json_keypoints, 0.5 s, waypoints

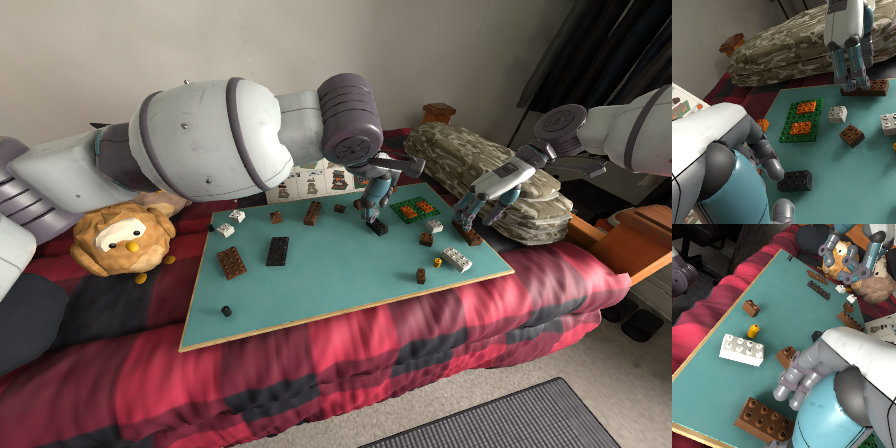R 649 -460 77, -1 0 -100, 2 100 0, 45, tips 22 25 153, 34 90 155, 10 91 154. L 637 -167 158, 0 0 -100, -76 64 0, 11, tips 24 -36 133, 26 -80 135, 9 -54 93. Camera 264 -13 479, 73 -12 -68, -16 -99 0
{"right": {"points": [649.4, -459.7, 197.4, 647.9, -492.2, 77.4, 649.3, -427.1, 77.4], "thumb": [21.6, 25.1, 153.0], "index": [33.7, 90.3, 154.9], "middle": [9.6, 90.9, 154.4]}, "left": {"points": [636.5, -166.9, 278.1, 625.3, -156.7, 158.1, 648.9, -176.7, 158.1], "thumb": [24.1, -35.9, 133.4], "index": [25.9, -80.1, 135.4], "middle": [8.7, -54.3, 92.6]}}

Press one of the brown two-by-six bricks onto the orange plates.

{"right": {"points": [649.3, -459.6, 189.4, 648.1, -492.3, 69.4, 649.4, -427.1, 69.4], "thumb": [21.6, 25.0, 153.4], "index": [33.7, 91.1, 154.9], "middle": [8.6, 90.4, 154.5]}, "left": {"points": [636.4, -166.8, 278.0, 625.0, -156.9, 158.0, 647.9, -176.2, 158.0], "thumb": [23.9, -36.4, 132.7], "index": [25.8, -80.2, 135.4], "middle": [8.7, -54.3, 92.7]}}
